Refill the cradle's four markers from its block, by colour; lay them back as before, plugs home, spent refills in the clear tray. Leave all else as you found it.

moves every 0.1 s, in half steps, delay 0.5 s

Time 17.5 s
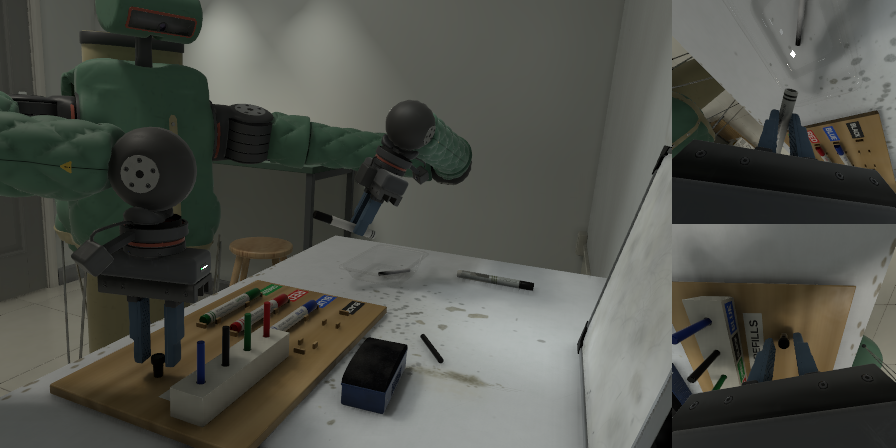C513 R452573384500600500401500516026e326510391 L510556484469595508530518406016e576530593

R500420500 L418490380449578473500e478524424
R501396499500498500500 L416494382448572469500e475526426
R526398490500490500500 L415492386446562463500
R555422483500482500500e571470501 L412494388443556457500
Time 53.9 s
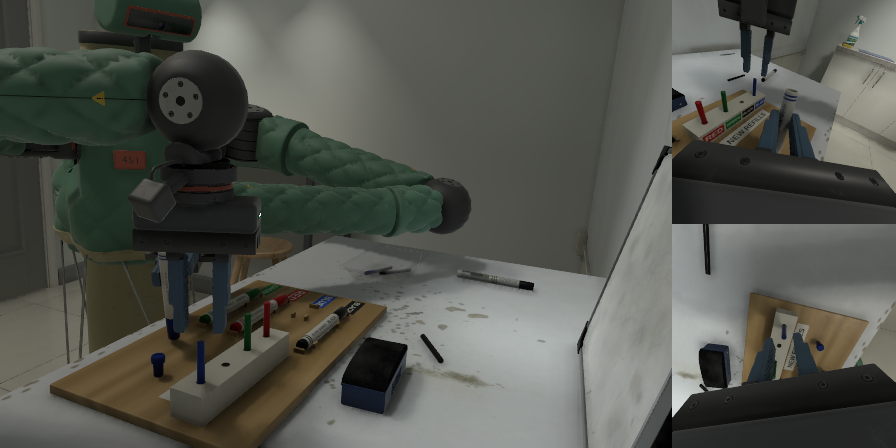C513 R469555368500600500400500495026e344502392 L450555400503524403400500497016e556545517

R499522501
R499512501
hold
hold
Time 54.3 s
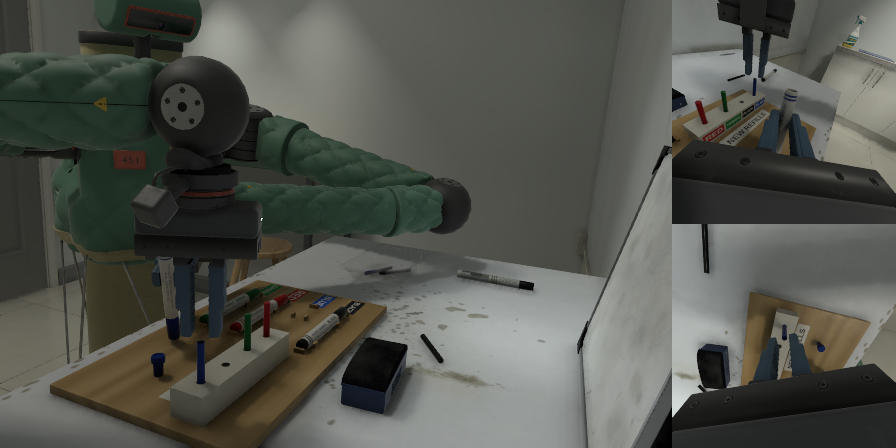C513 R469557369500600500400500494016e344503392 L450555400503524403400500497016e556545517

R500498503499500501497
R499498501499500501496
L500498500
R499496501
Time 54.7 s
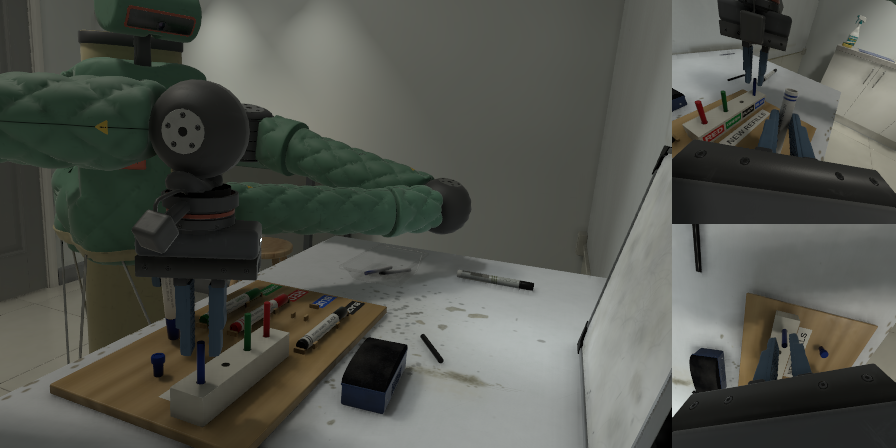C513 R469562368500600501400500494016e344506392 L450555400503524403400500497016e556545517

R500496503501500499497
hold
R499498501500500500497
hold
R499494501
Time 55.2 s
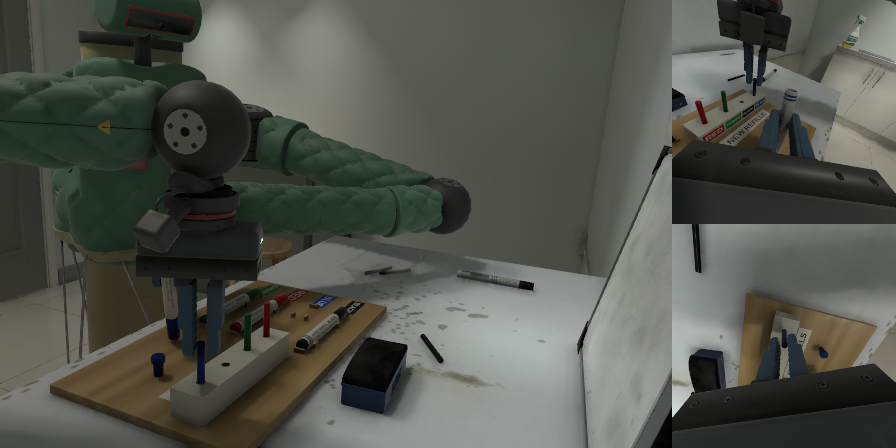C513 R469562368499600500400499494012e344505392 L450555400503524403400500497016e556545517

R499476501e510494502
R499452501e511480503
R500424503e512470505
R500404503e514464506
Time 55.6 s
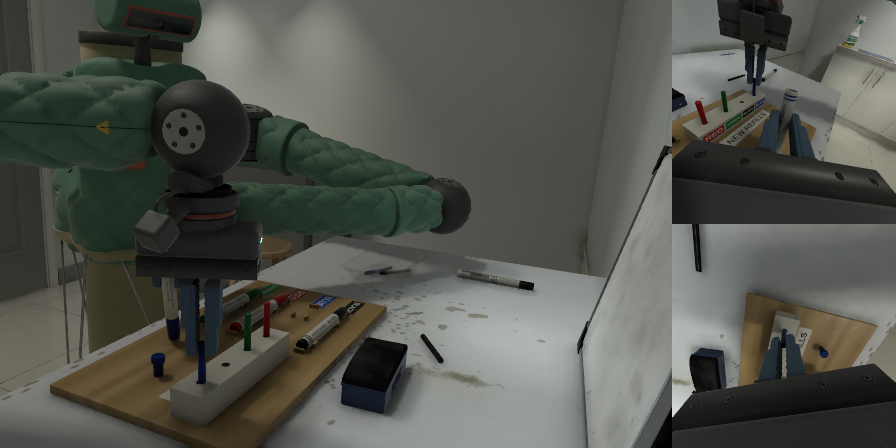C513 R469562369500600501400500494007e344506392 L450555400503524403400500497016e556545517

R498386504e515458508
R492382509e515456508
R477392531508502501500e495462507
R457414557517504501500
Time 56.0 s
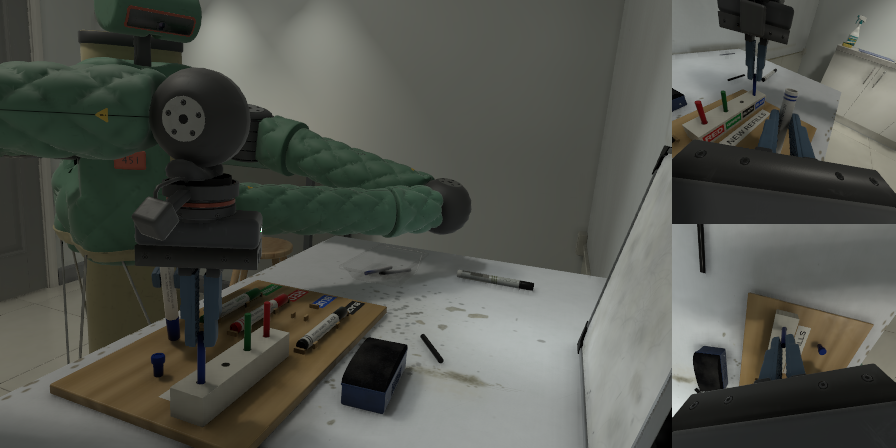C513 R469557368500600500400500494007e344503392 L450555400503524403400500497016e556545517

R437446580523504501500
R428476593525506502500
R431496588525506502500e442526495
R445504573521504500500
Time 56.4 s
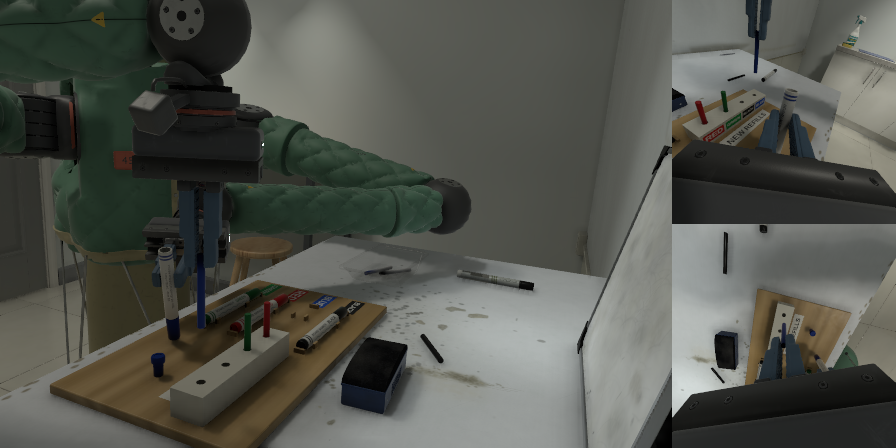C513 R469539369500600500400500494007e345492394 L450555400503524403400500497016e556545517

R469512546514502501500
R489518523
R498514510
hold
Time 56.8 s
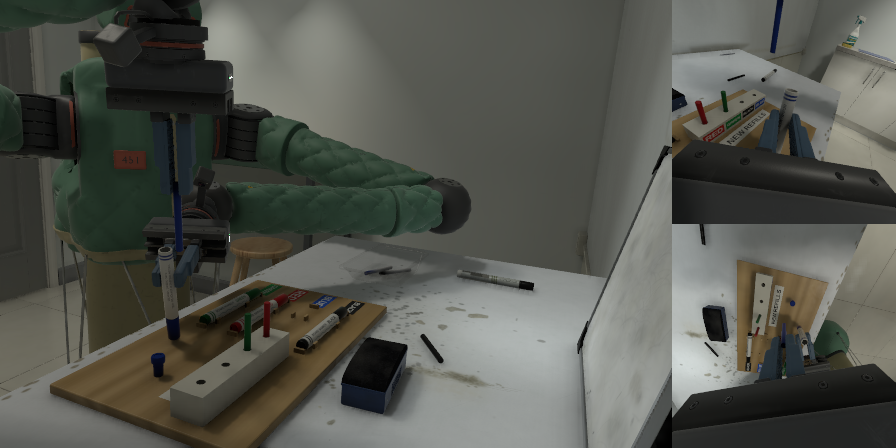C513 R458523384500599514400500498007e334490394 L450555400503524403400500497016e556545517

hold
hold
R500498503
hold
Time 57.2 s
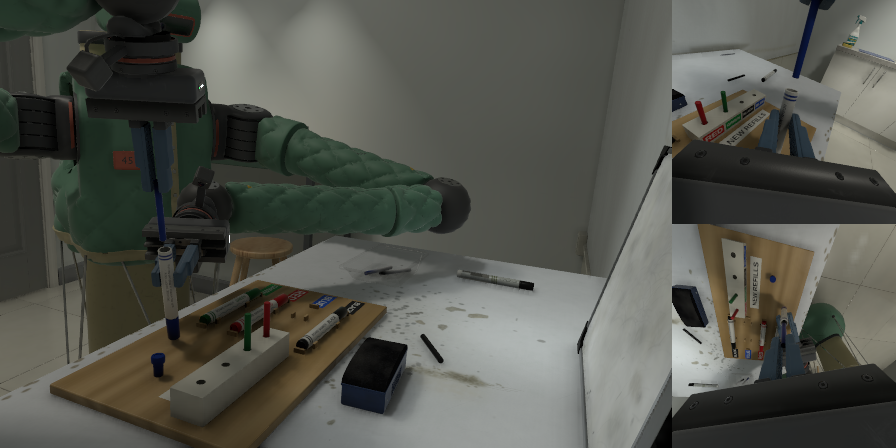C513 R450526394500597524400500499007e326493393 L450555400503524403400500497016e556545517

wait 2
R500506506499502499500
R499514508500502497500
R499526511
R499534511
R501546513
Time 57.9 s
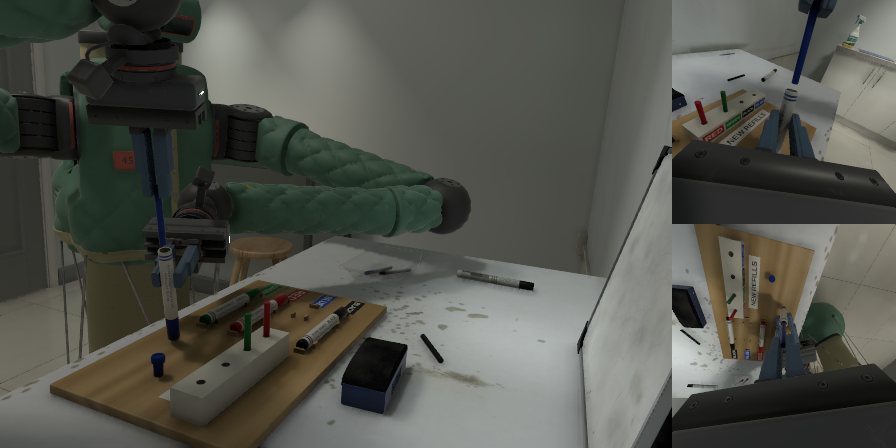C513 R450527394499597524400499499007e326494393 L450555400503524403400500497016e556545517

R499550514e504526496
R498548515
R498538513
R499522508
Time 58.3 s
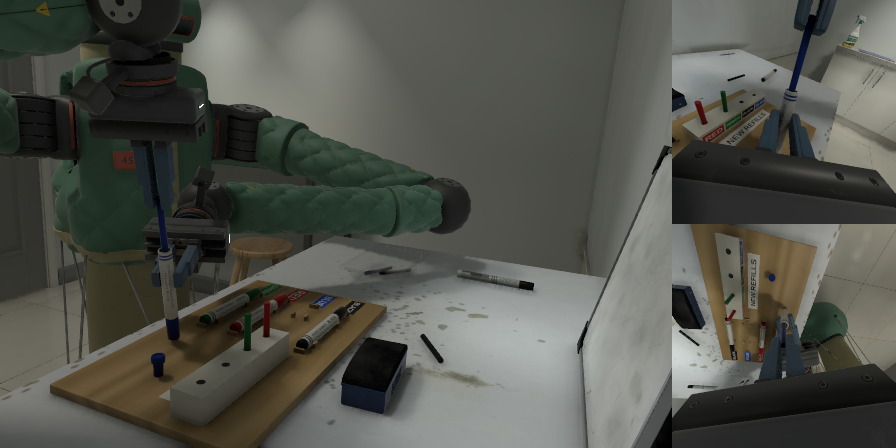C513 R450530396501597525400501500007e325496393 L450555400503524403400500497016e556545517

hold
hold
hold
R500496503500500500519
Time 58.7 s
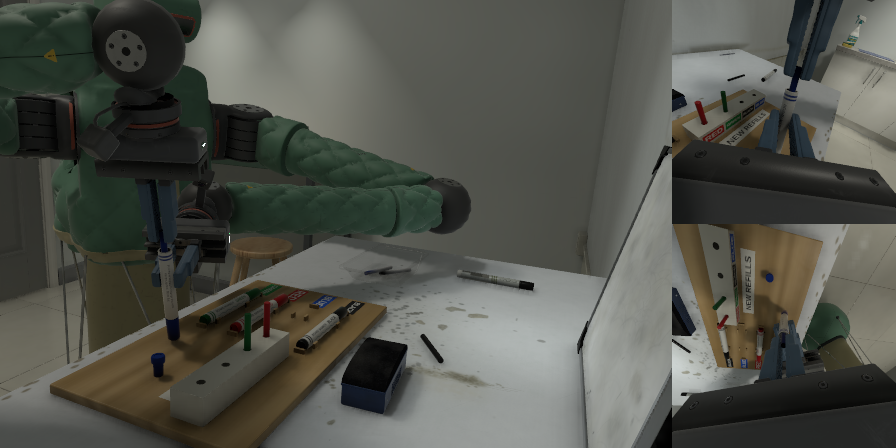C513 R450542398501597525400501500007e324500392 L450555400503524403400500497016e556545517

hold
hold
hold
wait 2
R500488500
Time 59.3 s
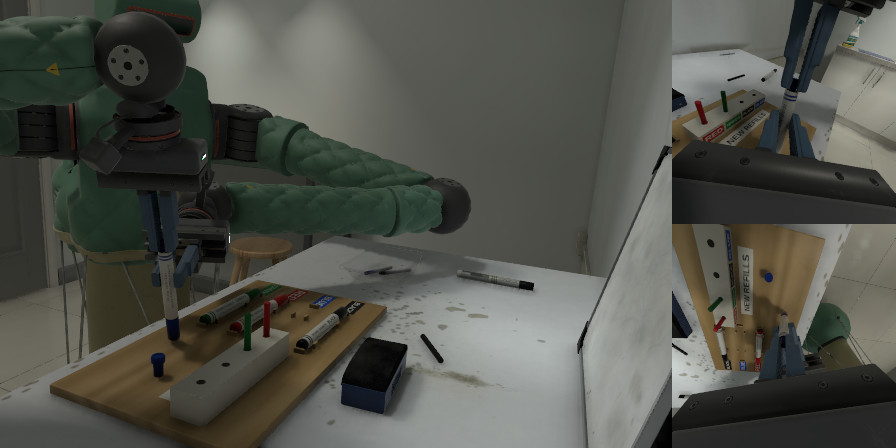C513 R450544399501597525400501500007e324502392 L450555400503524403400500497016e556545517

R500470494
R501456483494504500500
R503456468484510500500
R508476455476516503500
R512506447469520504500e521474503
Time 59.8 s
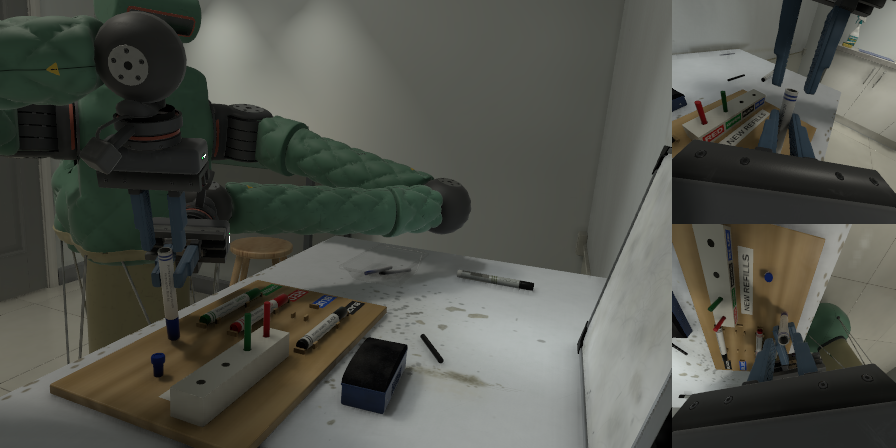C513 R450544399501597525400501500026e324502392 L450555400503524403400500497016e556545517

R510544454471518504500
R505578469480512502500
R501604486490506501500
R500610494e509556492
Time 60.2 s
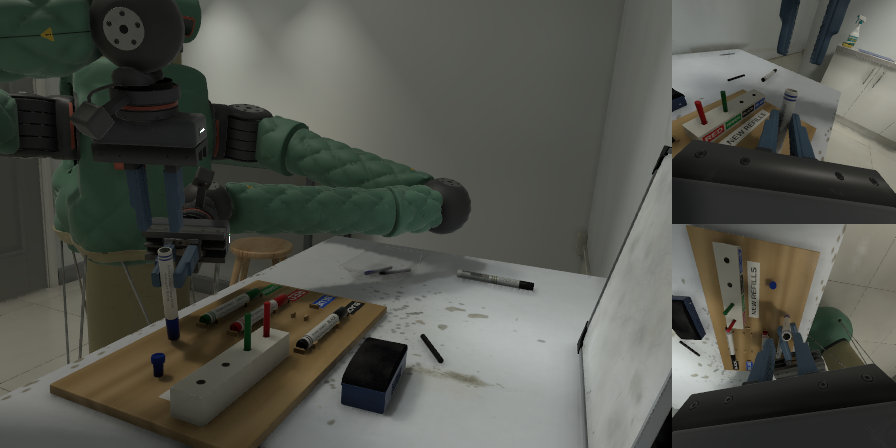C513 R451536394501598518400501505026e324498393 L450555400503524403400500497016e556545517

R500594500e510550494
R500566503e507536496
R498534504e509524498
R500514503
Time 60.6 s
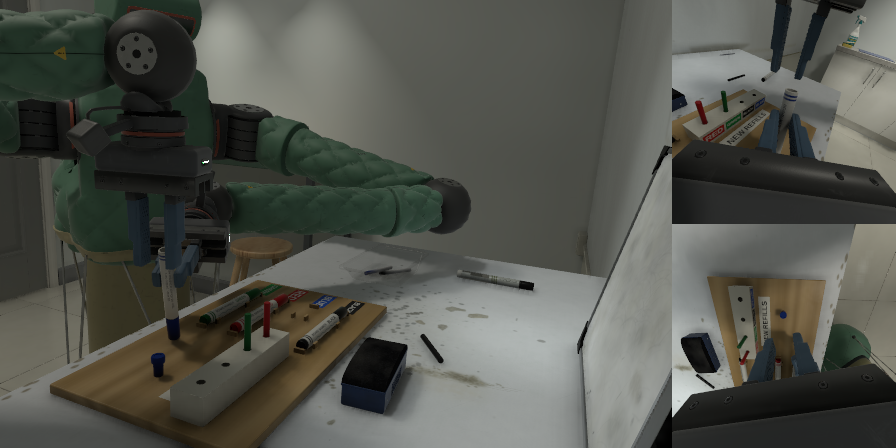C513 R453548385500600501401500516026e326496393 L450555400503524403400500497016e556545517

hold
hold
hold
hold
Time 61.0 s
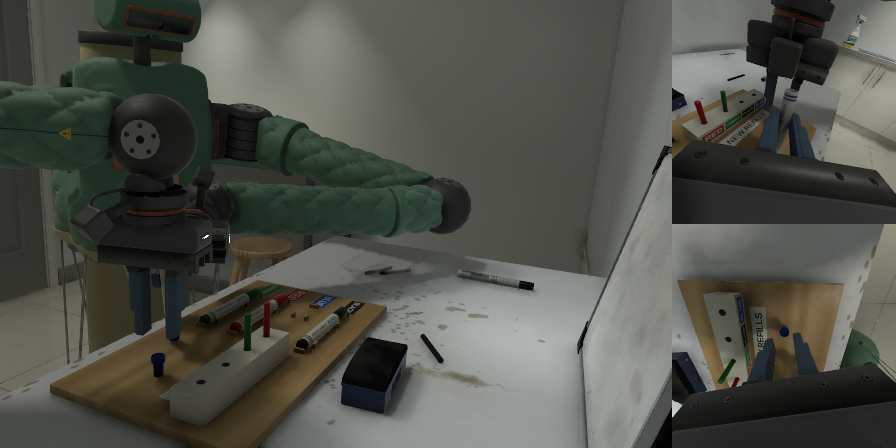C513 R453566385500600500401500516026e326505392 L450555400503524403400500497016e556545517

R499508501499500501496
R497520500
R499526501
R499520501
R499512501
hold
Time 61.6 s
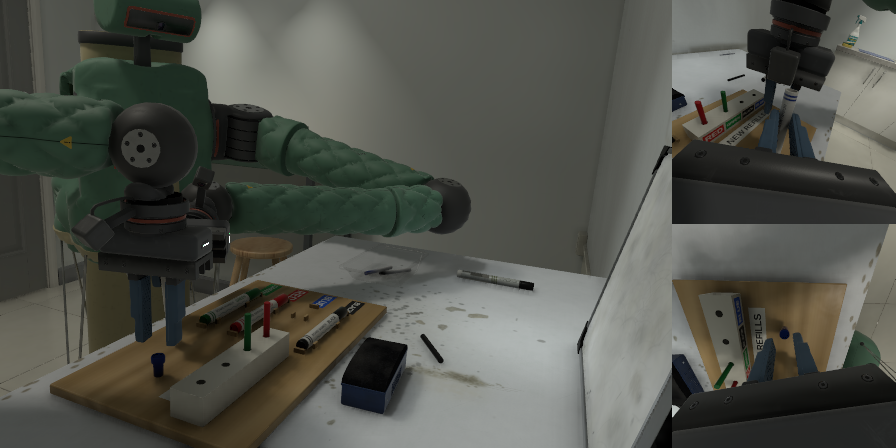C513 R453567385500600500401500516026e326506392 L450555400503524403400500497016e556545517

hold
R500496503
R500496503500500500496
hold
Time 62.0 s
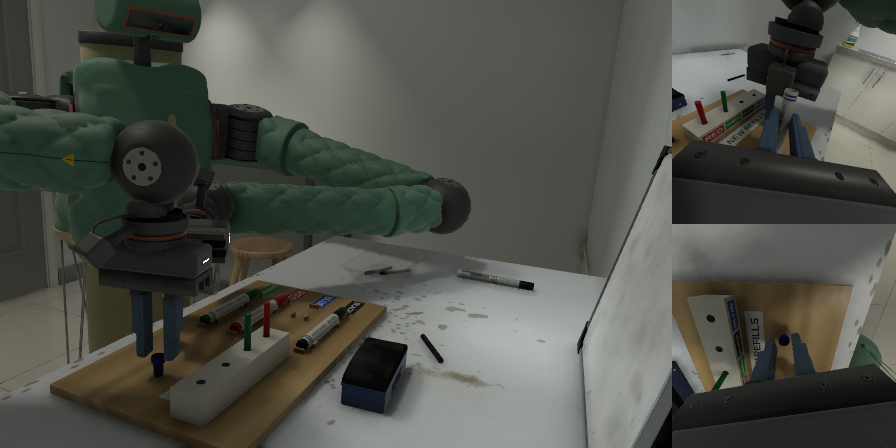C513 R452572385499600500401499516022e327508391 L450555400503524403400500497016e556545517

R499496501499500499496
hold
R499496501500500500496
R501498501
R501494501500500500496
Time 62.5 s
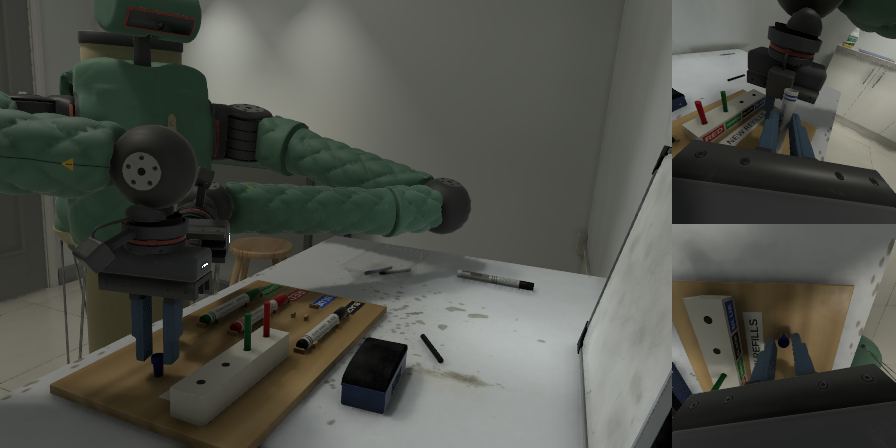C513 R452573385499600500401500516019e326509391 L450555400503524403400500497016e556545517

R500474503
R499448501500500500505
R499416501e510468502
R500390503e511454503
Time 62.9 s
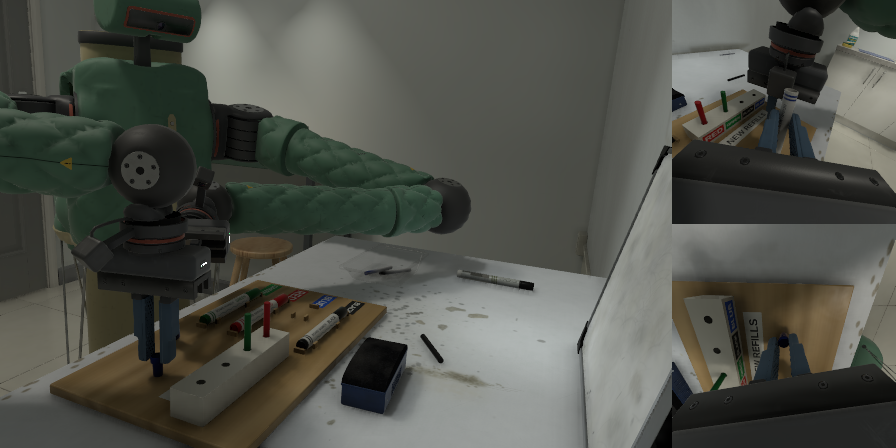C513 R452573385500600499401500516015e326509391 L450555400503524403400500497016e556545517

R500374506e512450505
R499372508504498499500e511452506
R496386520513494499500e508462506
R492412534521488500500 L499496501
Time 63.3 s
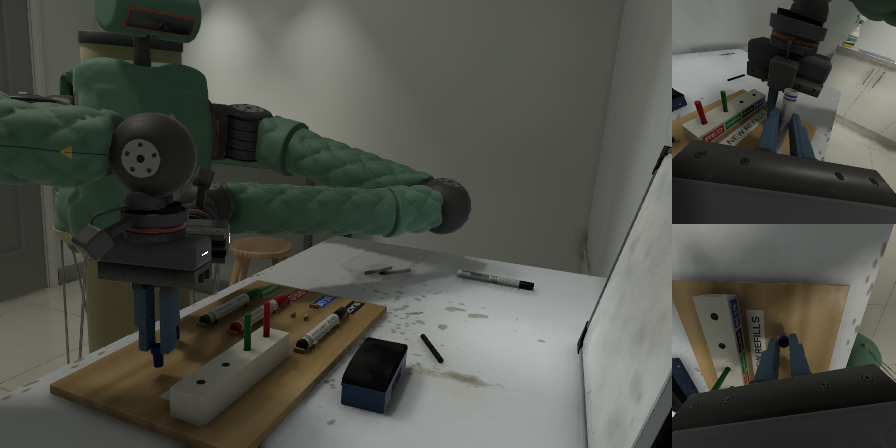C513 R452568384500600499401500516015e326507392 L450555400503524403400500497016e556545517

R490458549528480499500
R487494557533478498500
R489524545524484497500
R496532525
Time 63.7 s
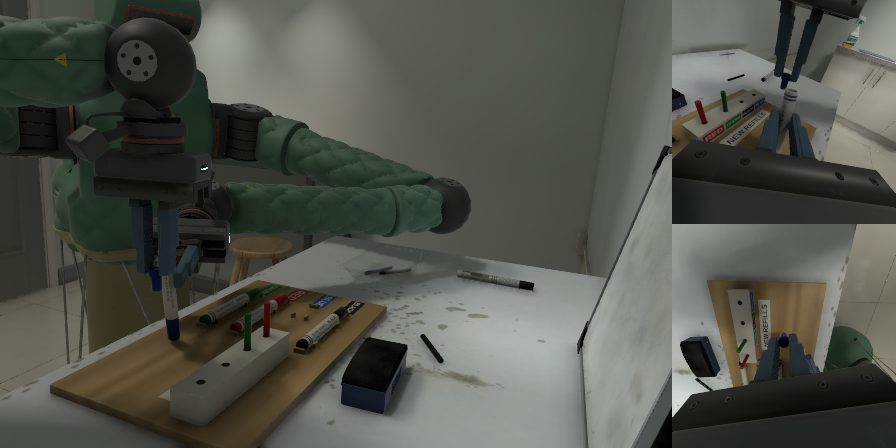C513 R452547385500600500401500516015e326495393 L450555400503524403400500497016e556545517

R499522511503498500500
hold
hold
hold
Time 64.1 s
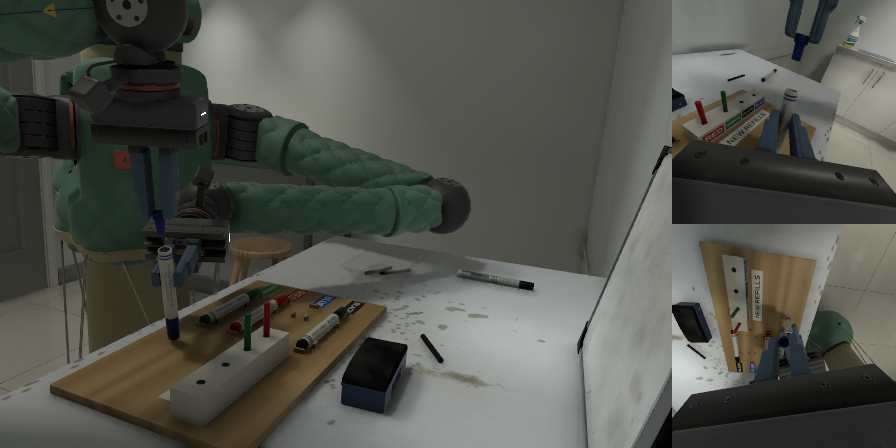C513 R451533393500599516400499505015e325495393 L450555400503524403400500497016e556545517

hold
hold
hold
R500504506501500501490
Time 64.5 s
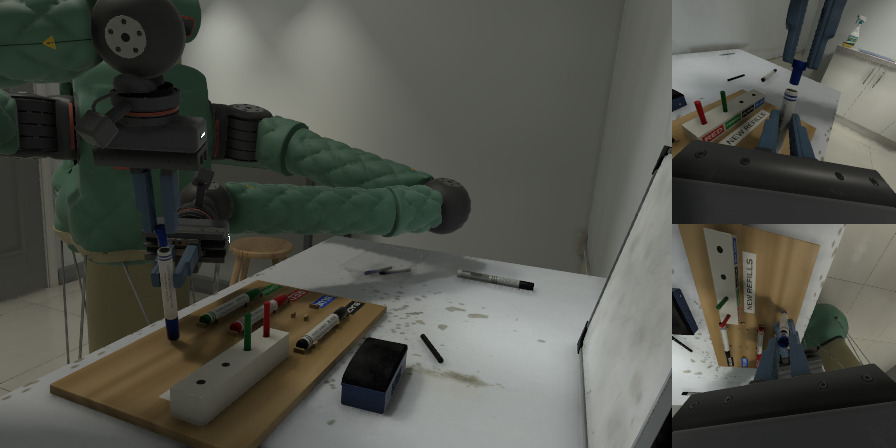C513 R450538397500597524400500500015e325499392 L450555400503524403400500497016e556545517

R499512508
R499516508501500501500
R500516506
R500516506 L499502501
R500516506 L500504503
R500514506 L500502503
R500512506e504508499
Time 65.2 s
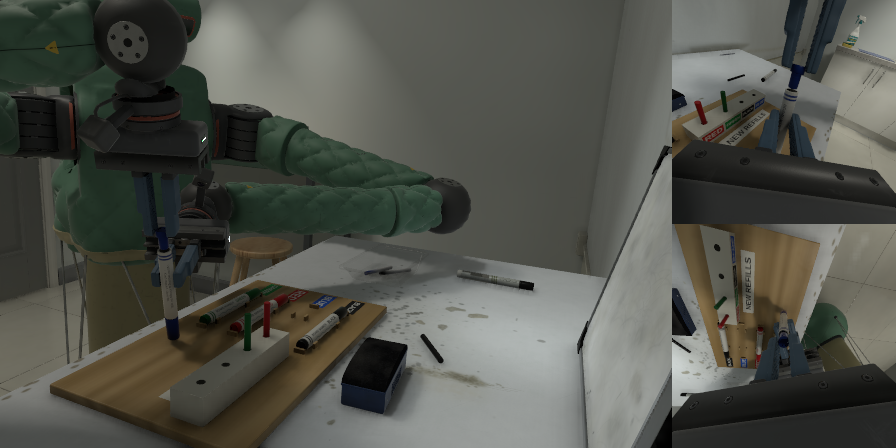C513 R450539398499597525400499500014e325500392 L450555400503524403400500497016e556545517

R500510506
R498514507
R500518506
R500518506
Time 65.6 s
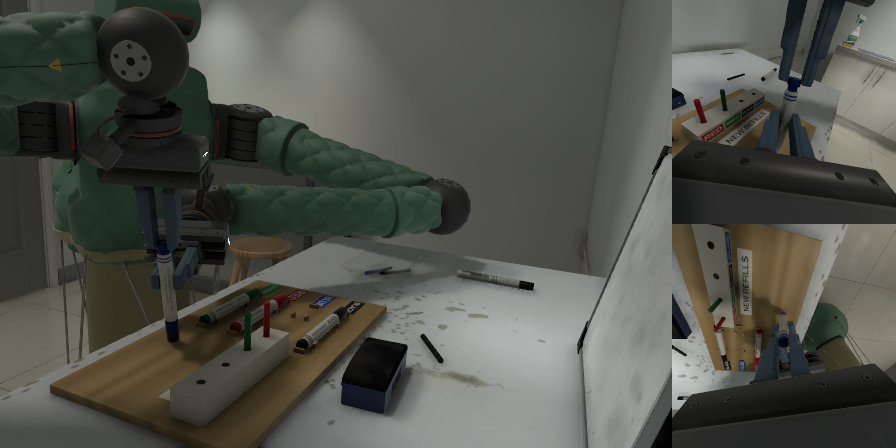C513 R450543398499597525400499500014e325502392 L450556400503524403400500497016e556546517

R500520506
R500516506
R500504503
R499494501
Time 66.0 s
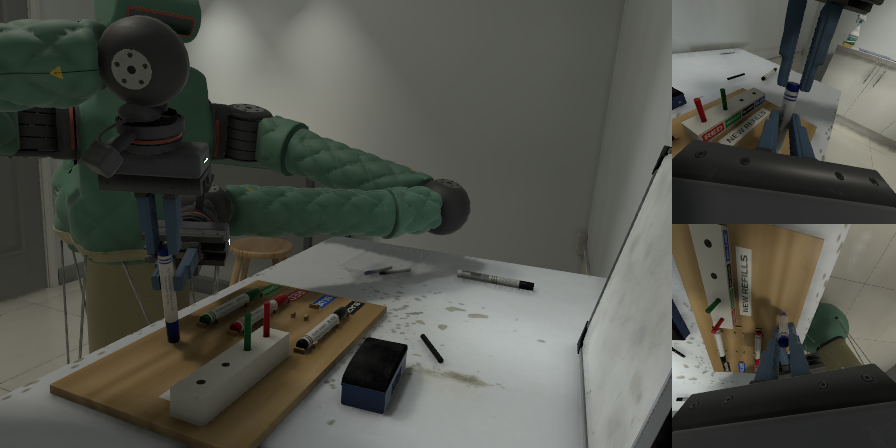C513 R450545399499597525400499500014e325502392 L450556400503524403400500497016e556546517

R497490500
R499492501
hold
hold
hold
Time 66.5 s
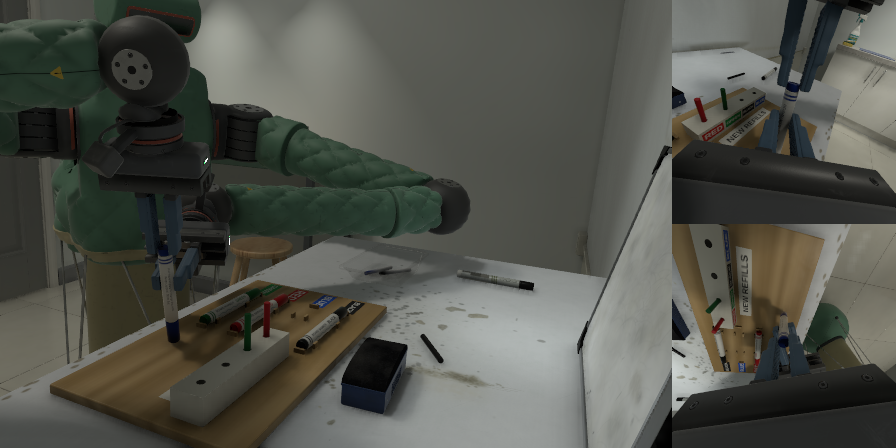C513 R450545399499597525400499500014e325502392 L450556400503524403400500497016e556546517

R499498501 L499498501500500500510
R499500501 L499498501500500500505
R500500503
hold
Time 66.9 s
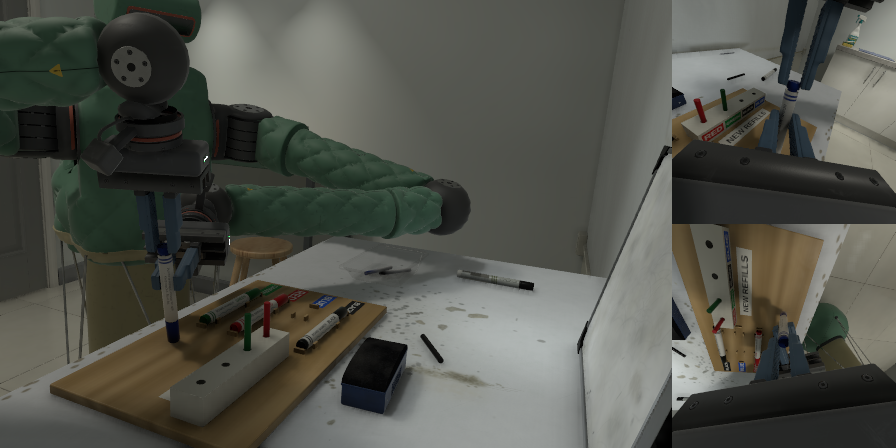C513 R450544399499597525400499500014e325502392 L450556400503524403400500497016e556546517

hold
hold
hold
hold
L500498503500500500480
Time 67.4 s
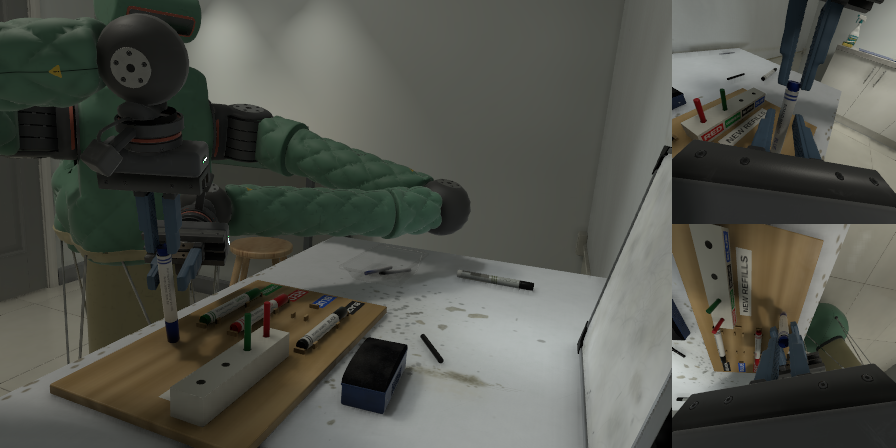C513 R450544399499597525400499500014e325502392 L450556400503524403400500497024e556546517

hold
hold
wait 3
R500498503
R498502504
